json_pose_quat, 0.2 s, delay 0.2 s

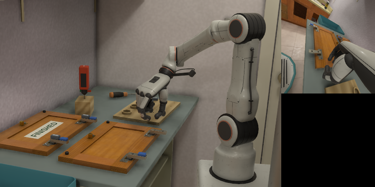R 378 -176 852, 2 7 -100, 70 71 6, 11, tips 24 44 155, 25 90 156, 9 62 105, -14 57 94, -30 55 84. Camera 274 1383 1391, 10 -96 -26, -99 -11 3
{"arm": {"position": [0.378, -0.176, 0.852], "rotation": [0.003, -0.379, -0.925, -0.035], "gripper": 0.011, "thumb": [0.024, 0.044, 0.155], "index": [0.025, 0.090, 0.156], "middle": [0.009, 0.062, 0.105], "ring": [-0.014, 0.057, 0.094], "little": [-0.030, 0.055, 0.084]}}

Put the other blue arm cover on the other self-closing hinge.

{"arm": {"position": [0.373, -0.280, 0.852], "rotation": [0.004, -0.453, -0.891, -0.019], "middle": [0.008, 0.062, 0.105], "little": [-0.030, 0.056, 0.084]}}
